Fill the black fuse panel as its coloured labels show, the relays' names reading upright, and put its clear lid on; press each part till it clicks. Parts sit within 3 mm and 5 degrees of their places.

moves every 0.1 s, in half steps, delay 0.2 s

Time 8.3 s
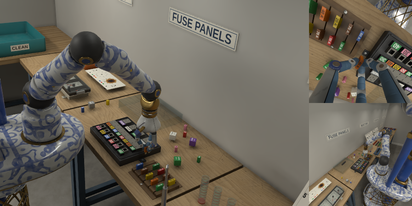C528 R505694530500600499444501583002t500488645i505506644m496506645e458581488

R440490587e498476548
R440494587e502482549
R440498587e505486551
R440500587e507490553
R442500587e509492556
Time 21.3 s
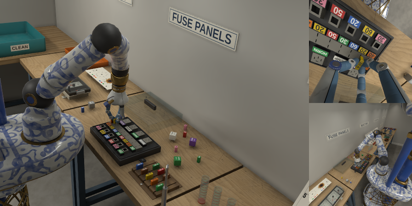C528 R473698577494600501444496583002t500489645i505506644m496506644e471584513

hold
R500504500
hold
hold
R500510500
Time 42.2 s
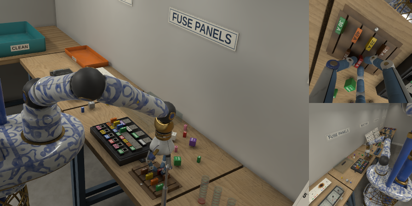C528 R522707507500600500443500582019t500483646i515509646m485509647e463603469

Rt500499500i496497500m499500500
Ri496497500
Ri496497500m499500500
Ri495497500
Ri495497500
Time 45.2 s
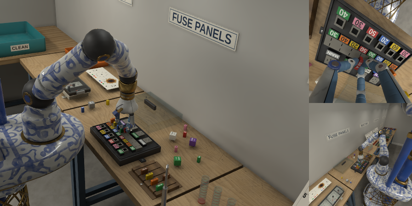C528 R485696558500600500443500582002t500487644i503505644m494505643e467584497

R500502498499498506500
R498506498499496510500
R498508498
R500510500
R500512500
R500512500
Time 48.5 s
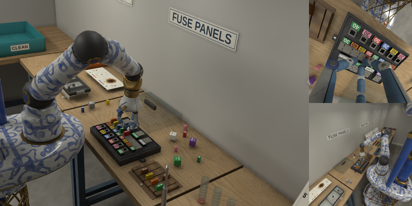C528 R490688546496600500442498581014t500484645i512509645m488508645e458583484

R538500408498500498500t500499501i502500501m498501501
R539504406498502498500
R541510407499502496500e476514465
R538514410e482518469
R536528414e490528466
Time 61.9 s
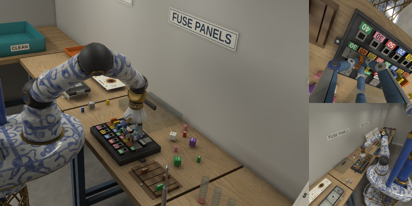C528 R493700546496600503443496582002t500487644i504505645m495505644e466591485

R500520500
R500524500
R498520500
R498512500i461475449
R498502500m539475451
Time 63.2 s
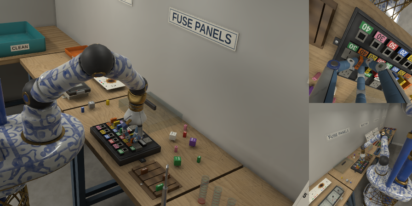C528 R493701546496600503443496582005t500485645i505506646m494506645e467591485

R500494500t500498499i501500499m499500499
R500478498
R503462490
R513452465
R526452441t500500501i503501500m496501501
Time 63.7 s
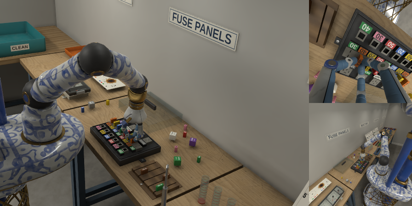C528 R494696545496600502443496582010t500482644i508507645m492507645e464589484

R535466422498500500500t500500502i507502501m494502501
R538484412498500498500t500500502m493502501
R538496408498500498500i505502501m495502501
R539500406m497501501
R541502407496502497500t500499501
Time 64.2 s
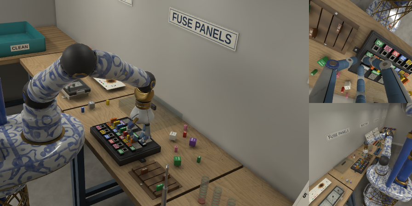C528 R502689528497600502443496582017t500482646i514509646m486509646e455588475

R540502409i501500500
R538506408
R538514408498500498500
R538526412497500496500
R535536420
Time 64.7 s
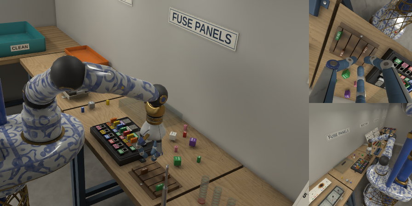C528 R514691500498600501443498582021t500481647i516509646m485509646e450596463

R528552437
R520564458
R509560481e517526496
R503544496e512514500
R500522502
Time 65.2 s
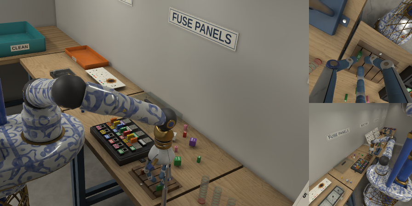C528 R520704485499600500443499582021t500481647i516509646m485509646e453606459

hold
hold
hold
hold
Rt500503500i498499500m502499500
Rt500505500i496498500m504498500
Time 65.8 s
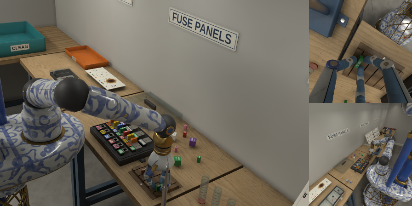C528 R520707486500600500443500582021t500481647i516509646m485509646e454607458

Rt500505500
Rt500505500i496497500m504497500
Rt500500499i496497500m504497500
Rt500500499i495497500m504497500
Ri495496499m500499499
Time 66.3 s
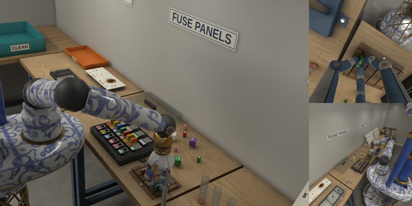C528 R520707486500600500443500582013t500485648i512507647m488507647e454607459

Ri494496499
Rt500510496i490493494m511493494
Rt500526485i472483476m530482477
Rt500538471i462476455m540476456
Rt500540466i461475449m540476450
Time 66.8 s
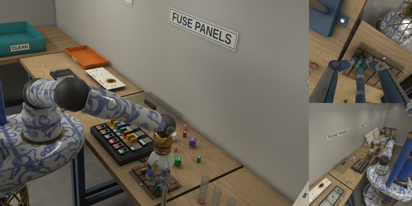C528 R520707486500600500443500582005t500485647i506505646m493505645e454607458

R500496500t500539468i460475448
R500476500t500538469m538475451
R497454508
R488440533
R476438561
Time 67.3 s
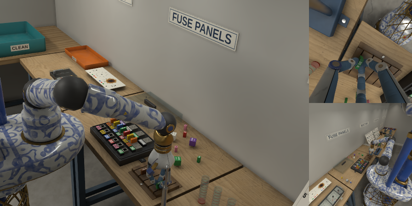C528 R520704486500600500443500582002t500487645i505505645m496505644e453606459

R467452584
R461470598
R460486604
R458496605
R458500605
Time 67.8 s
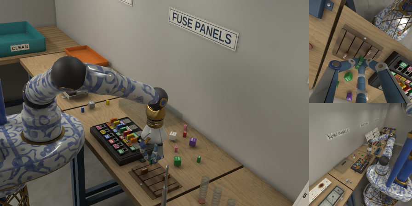C528 R511692508500600499443501582002t500487645i505505645m496505644e451593467

R458504603
R461508600
R466512590
R475518565
R485522536
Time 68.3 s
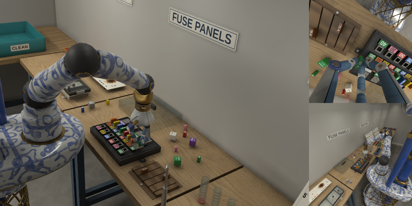C528 R500693535500600499443501582002t500487645i505505645m496505644e460588479

R494516515
hold
hold
hold
R500502500499502508500
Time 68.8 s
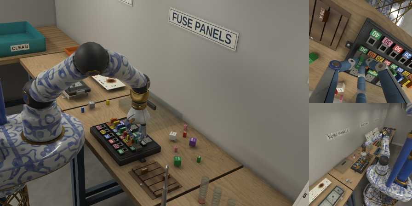C528 R498696540500600500443500582002t500487645i505505645m496505644e463589482

R500506502498502516500
R502510502496502512500
R502510500
R500510500500500500500
R500512498
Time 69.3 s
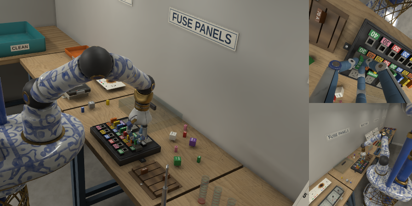C528 R498698540492600498445498583002t500487645i505505645m496505644e466592483

R500510500
hold
hold
R500512500
R500520500
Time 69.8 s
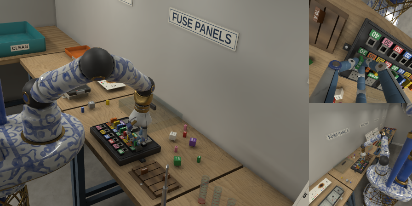C528 R498700540492600498445498583002t500488645i505505645m496505644e467593483

R500524500t500537470
R498524500
R498512500m538475452
R500502500
R498502502
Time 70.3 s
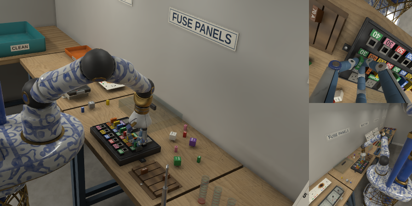C528 R498701540493600498445498583002t500488645i505505645m496506644e468594483

R498502502
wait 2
R500500500t500521487i475484478m524484479
Rt500501500i499500500m501500500
Rt500499500i501500500m499500500
R500500500t500499500i501500500m499500500
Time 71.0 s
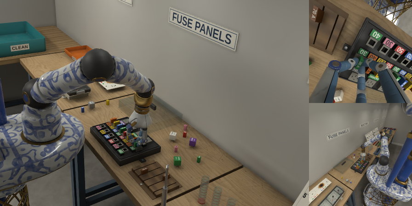C528 R498701540492600498445497583003t500487645i505506646m496506644e468594483

R500498500t500499499i501500499m499500499
R500494500500502500500t500498499i501500499m499500499
R504478501500508500500t500498499i501501499m498501499
R510462501500518500500
R526462503500538498500i501500500e486474514
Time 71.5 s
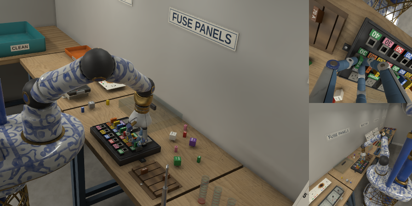C528 R498699540492600498447497585010t500483645i509508646m493508644e467593483

R541472507500558498500t500500501i506502501m495501502
R551482511500568498500m494501502
R551492509500572498500t500500501i505501500m494501502
R551498509499570496500i503500500
R551500509499570496500t500499501m497500501
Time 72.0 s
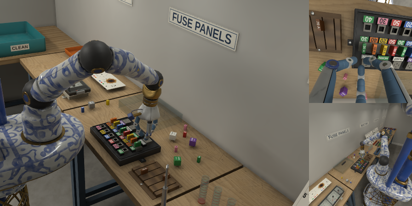C528 R509692542494600502496498600018t500482646i514509646m487509646e467589488

R549500509498570498500
R549500509498570498500
R551500509498570498500
R551502509498570498500
R551504509498568498500
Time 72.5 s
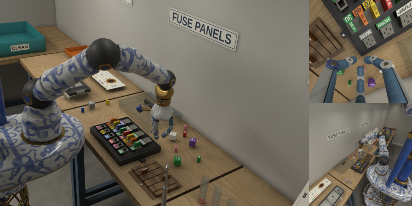C528 R523692545497600502559500581020t500481647i515509646m484509646e472590496

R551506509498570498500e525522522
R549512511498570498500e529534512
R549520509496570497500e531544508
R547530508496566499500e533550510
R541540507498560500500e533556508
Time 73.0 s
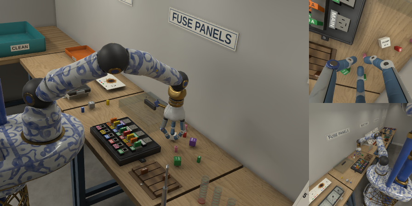C528 R536695547499600501596500529020t500481647i515509646m484509646e479598501

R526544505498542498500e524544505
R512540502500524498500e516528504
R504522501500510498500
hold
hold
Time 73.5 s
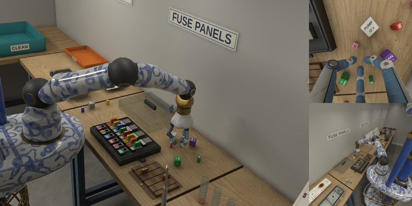C528 R543705548499600500600501496020t500481647i515509646m484509646e485608503

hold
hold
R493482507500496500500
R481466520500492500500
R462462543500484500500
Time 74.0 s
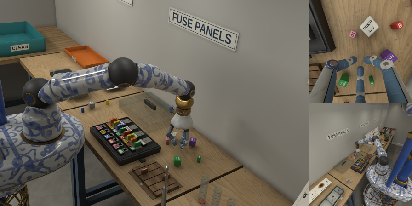C528 R542704549500600500600500496020t500481647i515509646m484509646e484607503

R443468567500476502500
R433476578500472502500
R431486580500472500500
R429492581500472500500
R428494583500472502500
